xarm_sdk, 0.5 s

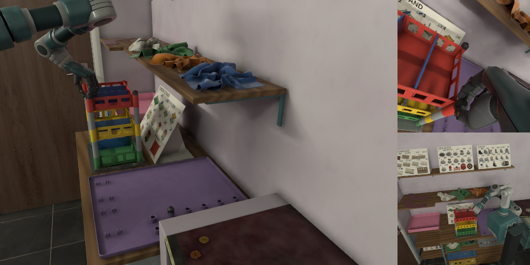R 434 19 347, 4 -2 -100, 81 -59 4, 16, tips 14 31 124, 20 61 126, 4 62 126, -12 56 122, -28 57 110. Base. Camera -66 -1144 679, 64 67 -38, 73 -69 1
arm.set_servo_cartesian([433.6, 19.0, 346.9, 177.5, -0.2, 54.1])
arm.set_gripper_position(139)
arm.move_thumb(13.6, 31.2, 124.1)
arm.move_index(20.4, 61.3, 125.6)
arm.move_middle(3.8, 62.5, 125.6)
arm.move_ring(-12.5, 55.6, 121.7)
arm.move_little(-28.0, 57.4, 109.6)
base.move(0.0, 0.0, 0.0)

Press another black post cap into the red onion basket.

arm.set_servo_cartesian([433.8, 19.0, 341.5, 177.5, -0.3, 54.1])
arm.set_gripper_position(8)
arm.move_thumb(15.5, 43.7, 120.1)
arm.move_index(20.3, 53.2, 123.1)
arm.move_middle(3.8, 58.4, 124.1)
arm.move_little(-28.0, 58.0, 109.5)
